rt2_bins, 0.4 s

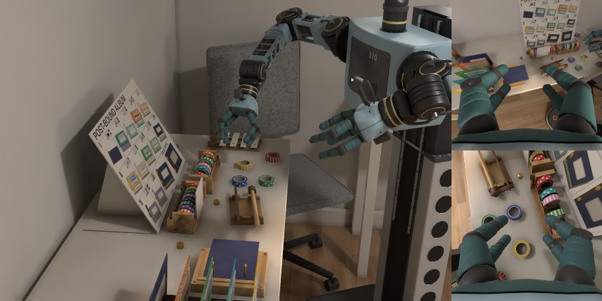R 415 -192 105, 41 51 -75, 77 -63 0, 57, tips 19 -36 131, 19 36 131, -19 36 131, -19 -36 131. L 400 329 318, 65 -54 -53, -64 -77 0, 56, tips 19 36 131, 19 -36 131, -19 -36 131, -19 36 131. Base. Camera 942 1350 814, -28 -87 -42, -95 31 0

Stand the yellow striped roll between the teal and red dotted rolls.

0 111 117 111 122 131 120 125 128 128 128 128 128 128 128 128 128 128 128 128 128 128 128 128 128 128 125 128 128 128 128 128 128 128 128 128 128 128 128 128 128 128
